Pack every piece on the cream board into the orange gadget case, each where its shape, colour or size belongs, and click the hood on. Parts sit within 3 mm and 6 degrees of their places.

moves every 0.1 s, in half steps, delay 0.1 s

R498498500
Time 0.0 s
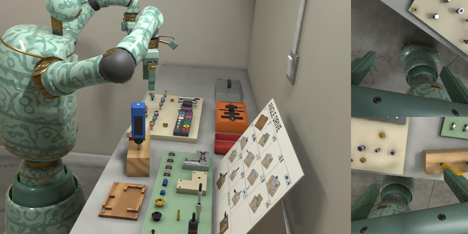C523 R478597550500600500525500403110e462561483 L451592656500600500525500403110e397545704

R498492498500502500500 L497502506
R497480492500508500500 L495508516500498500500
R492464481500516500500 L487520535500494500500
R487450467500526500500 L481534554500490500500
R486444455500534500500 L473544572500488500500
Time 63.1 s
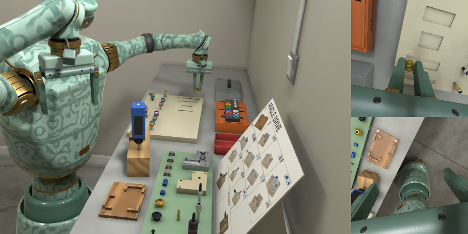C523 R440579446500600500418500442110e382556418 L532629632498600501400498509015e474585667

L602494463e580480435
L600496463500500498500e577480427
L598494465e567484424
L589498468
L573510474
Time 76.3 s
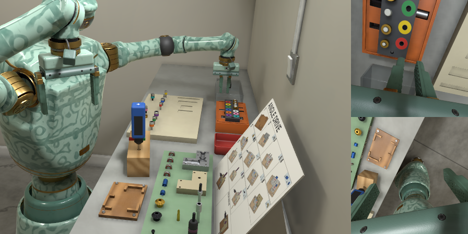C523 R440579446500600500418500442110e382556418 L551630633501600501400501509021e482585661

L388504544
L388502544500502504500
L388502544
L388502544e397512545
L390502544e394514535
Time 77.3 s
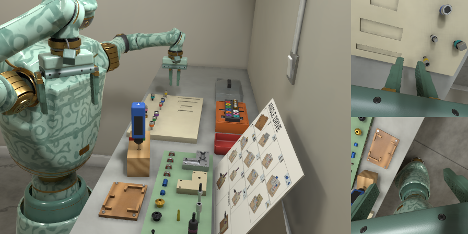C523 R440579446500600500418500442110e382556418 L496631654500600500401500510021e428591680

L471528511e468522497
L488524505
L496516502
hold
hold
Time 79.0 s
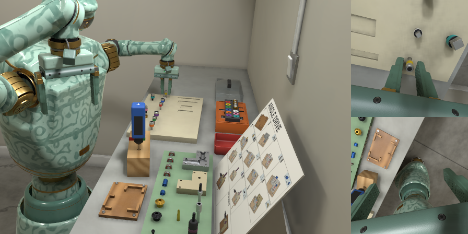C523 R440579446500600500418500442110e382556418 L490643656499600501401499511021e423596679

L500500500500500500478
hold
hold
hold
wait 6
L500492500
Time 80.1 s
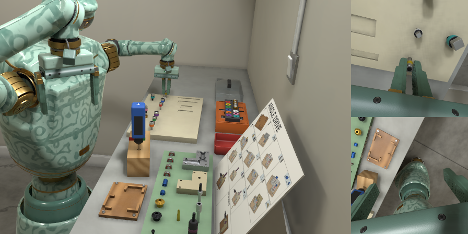C523 R440579446500600500418500442110e382556418 L490643656499600501401499511010e423596679

L500482500
L498472500e504492500
L500462500e508488501
L509442495e518474504
L519428490e536460503
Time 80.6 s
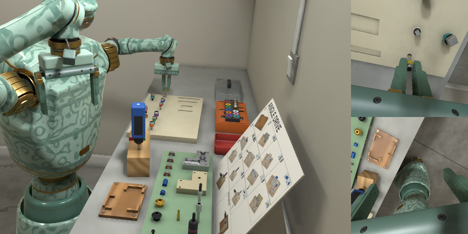C523 R440579446500600500418500442110e382556418 L491636656499600501401499511010e425593679

L542438476e562462502
L566458462e587472498
L585476452e605480490
L593484448e610490482
L597488445500498498500
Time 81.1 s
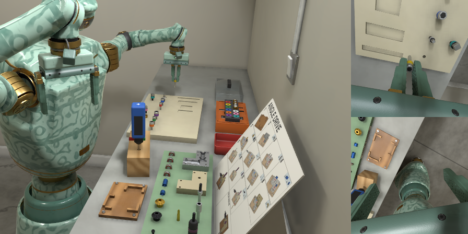C523 R440579446500600500418500442110e382556418 L506624647498600501401498511010e447586678

L597488445
L597490445
L599490445
L599488445
L597488445
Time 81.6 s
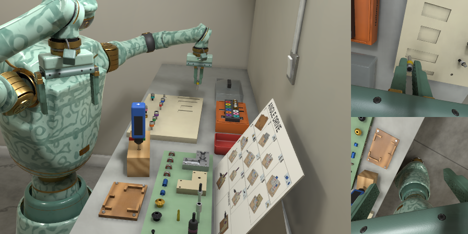C523 R440579446500600500418500442110e382556418 L529622635498600501401498510010e470585669

L597488447500498496500
L595490448e579490423
L585496453
L570504462
L544526476
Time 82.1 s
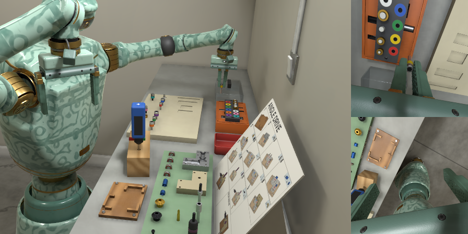C523 R440579446500600500418500442110e382556418 L554621621499600501400498509010e491584651

L523546488
L510546499
L504532502
L500516502
L498506502
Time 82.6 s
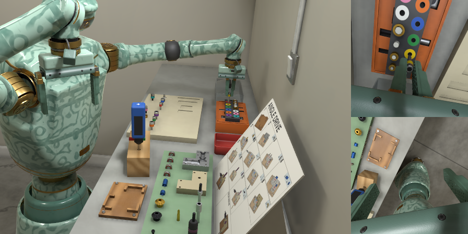C523 R440579446500600500418500442110e382556418 L560630618500600502400500509010e495588645

hold
L498500500
hold
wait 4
L498496502
hold
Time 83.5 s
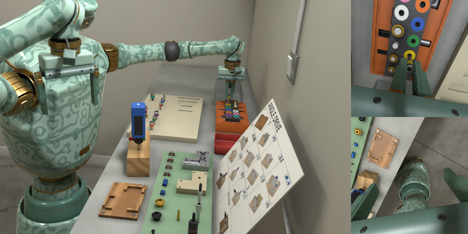C523 R440579446500600500418500442110e382556418 L560631618500600502400500509010e495588646

hold
L500500500
hold
hold
L500504498
L500508498
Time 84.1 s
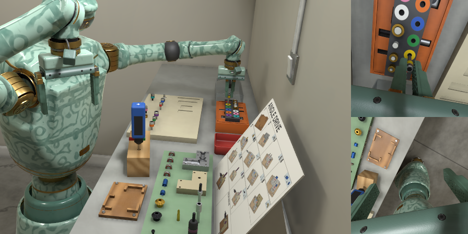C523 R440579446500600500418500442110e382556418 L560631618500600502400500509010e495588645

L500508500498500500500
L498510500
L498514500
L500514500
L500508502
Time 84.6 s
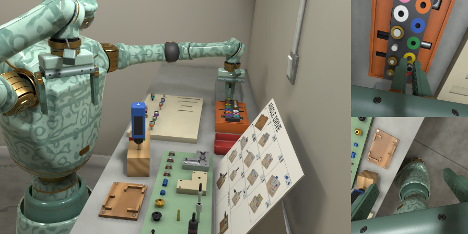C523 R440579446500600500418500442110e382556418 L560633617500600501400500509010e495589646

hold
hold
L498500500500500500510
L500500500500500500505
L500500500
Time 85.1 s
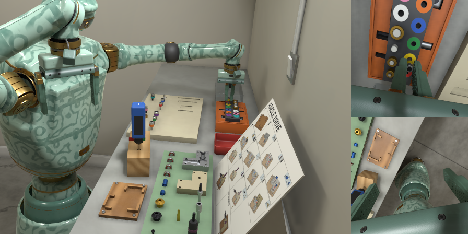C523 R440579446500600500418500442110e382556418 L560635618500600501400500509020e495590646

hold
L498492500
L498480500
L490468497
L475460490
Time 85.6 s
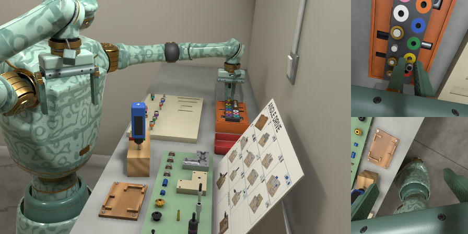C523 R440579446500600500418500442110e382556418 L560632617500600501400500509015e495589646

L454466478500502500500
L435484466500504500500
L419500459500504502513
L408508451500504502500
L402510449500506502500
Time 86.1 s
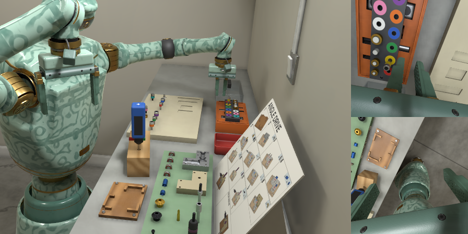C523 R440579446500600500418500442110e382556418 L546627609501600501401501511028e489587654

L400508447500506502500
L400508449
L402510449500504502500
L402510449498506502500
L400508447498506502500
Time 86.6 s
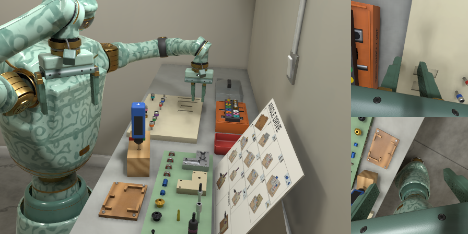C523 R440579446500600500418500442110e382556418 L521630595501600501401501516028e485587657

L402508449500504504500
L404508449500504504500
L414508454500506502500
L429506461
L446504471
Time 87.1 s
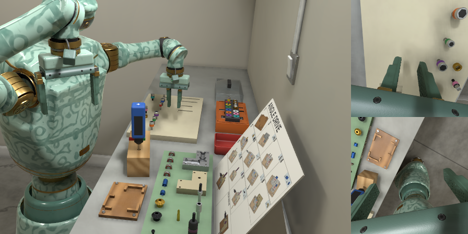C523 R440579446500600500418500442110e382556418 L498632583501600501402501520028e490586653

L464504481498502502500
L479502490
hold
hold
hold
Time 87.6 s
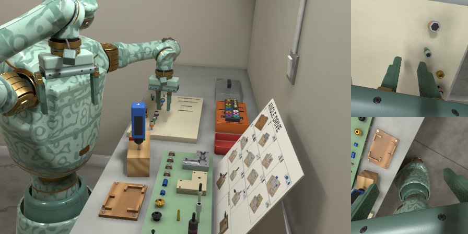C523 R440579446500600500418500442110e382556418 L491632579500600500402500521028e491586651

hold
B500500501
B498499511
B494498527
B491497539
B491497539
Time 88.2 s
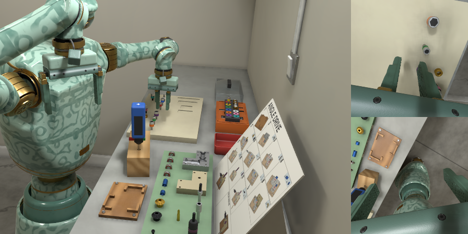C523 R444579449500600500421500438110e389556418 L488632584500600500401500516028e483586658

B494498527
hold
hold
hold
hold
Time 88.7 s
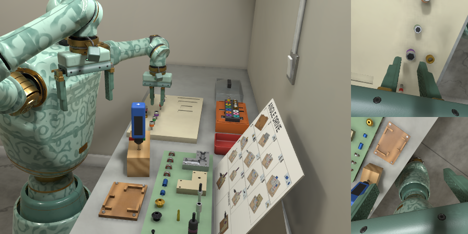C523 R448579453500600500425500434110e394556419 L484632591500600500401500510028e476586662

L496510500
L496524500
L496538500
L498544500
L498538500500500502500
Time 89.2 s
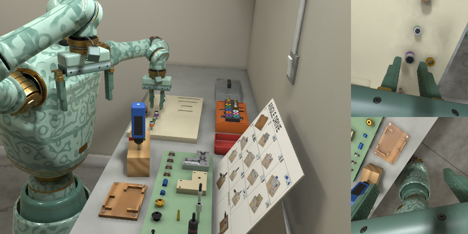C523 R448579453500600500425500434110e394556419 L483638591500600500401500510028e476590662

L498526500
L500512500
L498506500
hold
hold
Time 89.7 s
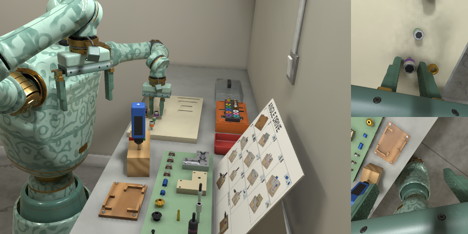C523 R448579453500600500425500434110e394556419 L483643591499600500401499510028e476592662

hold
L500498500500500498471
hold
hold
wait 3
L498492500
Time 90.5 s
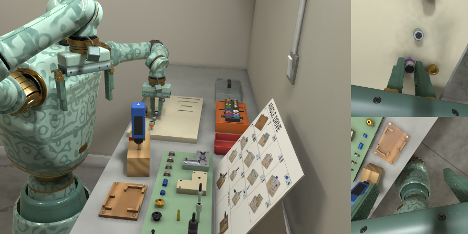C523 R448579453500600500425500434110e394556419 L483643591500600500401500510017e476591662

L498482500
L498474500
L498464502
L504446500
L516430499
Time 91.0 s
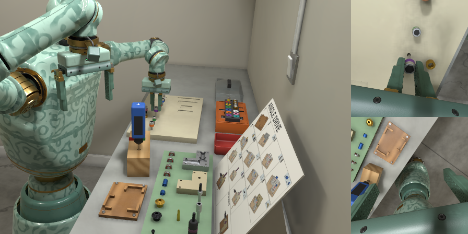C523 R448579453500600500425500434110e394556419 L483635591500600500401500510017e476587662

L540436498
L567450496
L591468496
L603480495
L607486494
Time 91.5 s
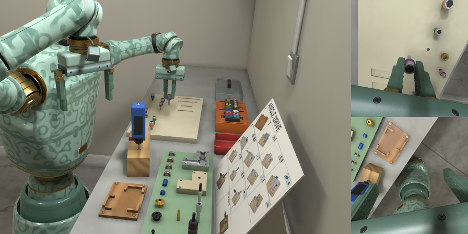C523 R448579453500600500425500434110e394556419 L502624590499600500401499510017e481583657

L607488494
L609488494
L611488494
L609488494
L609488494500498496500
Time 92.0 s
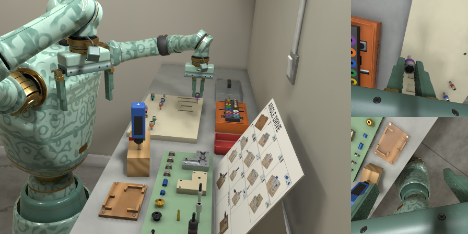C523 R448579453500600500425500434110e394556419 L530621589498600500401498510017e489582645

L607488494
L603490493
L589500494
L573512497
L546532498
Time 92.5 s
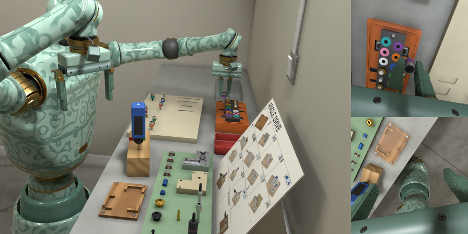C523 R448579453500600500425500434110e394556419 L554620588499600500400499509017e497582627

L524548500
L508546501
L502530500
L500514500
L498508502
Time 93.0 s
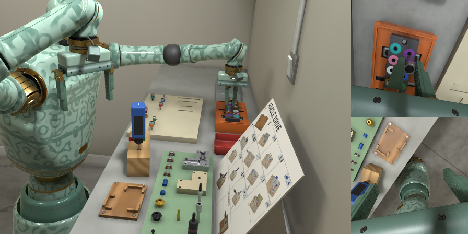C523 R448579453500600500425500434110e394556419 L557629588500600501400500509017e497588625

hold
hold
hold
L500502500
L500506500498500502500
L500510500
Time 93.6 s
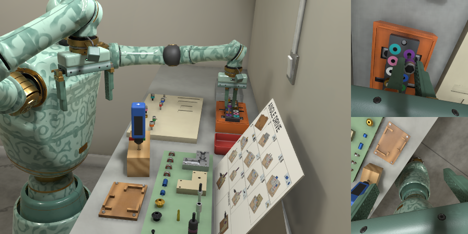C523 R448579453500600500425500434110e394556419 L557630588500600500400500509017e497588625

L500508500
L500508500
L500508500
L498512500
L498516500
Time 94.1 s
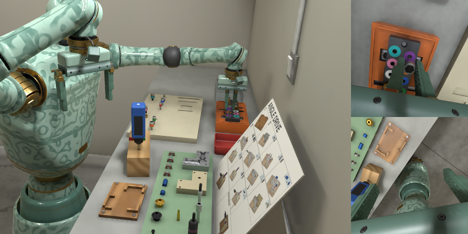C523 R448579453500600500425500434110e394556419 L557633588499600500400499509017e497590625

L500512500
L500504500
L498500500
hold
hold
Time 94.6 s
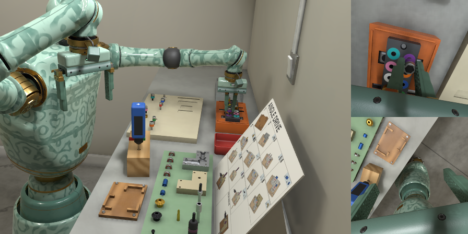C523 R448579453500600500425500434110e394556419 L557635587499600500400499509017e497591625

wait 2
L500500502500500500510
L500500502500500500505
L500498500
L498484500
L494470499
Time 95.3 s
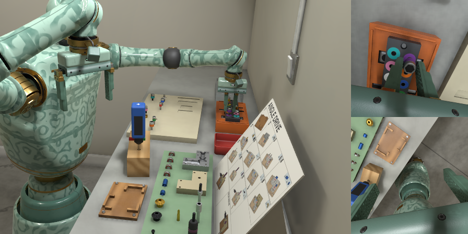C523 R448579453500600500425500434110e394556419 L558635588499600500400499509022e497590625

L478460496
L459460488
L435474482
L414492478500500500505
L398504475
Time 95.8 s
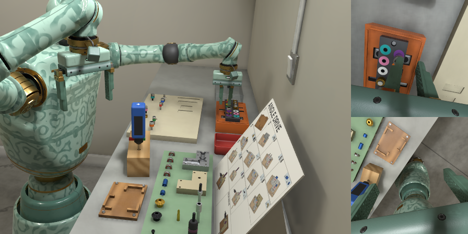C523 R448579453500600500425500434110e394556419 L548627584500600500400500509022e495587634

L390506472500502502500
L388506470
L388508470e490500521
L386508470e493500513
L386508470
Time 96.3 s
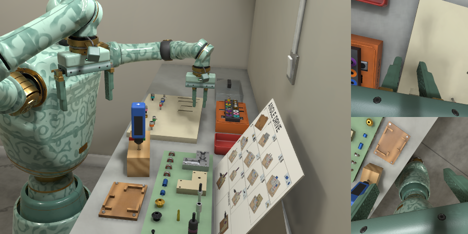C523 R448579453500600500425500434110e394556419 L520628576501600500401501510027e491587642

L388506470502500502500
L388508470
L392508470
L396508472
L412516478
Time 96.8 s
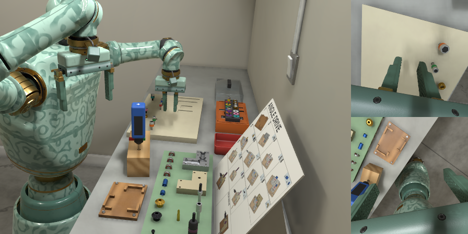C523 R448579453500600500425500434110e394556419 L495630569501600500401501510027e492584640

L433524482500502502500
L459528488
L482526494
L494518499
L496510500
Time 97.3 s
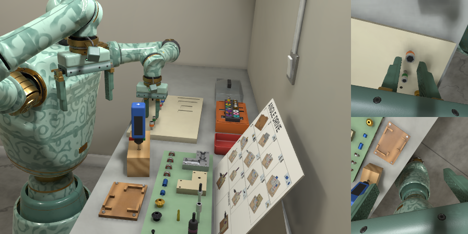C523 R448579453500600500425500434110e394556419 L480636565500600500401500511027e494586635

hold
hold
hold
L500512502e500518500
L500526502
